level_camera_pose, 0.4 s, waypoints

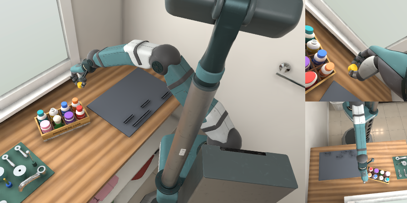R -265 850 837, 0 100 0, -82 0 58, 20, tips 16 29 124, 24 64 125, 7 64 125. Base. Camera 1013, 8 75 66, 99 -11 0
R434713459500600500418500558020t500500500i500500500m500500500 B500500500

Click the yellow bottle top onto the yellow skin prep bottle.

R411714435500600500410500543005t500508498i499496499m500496499
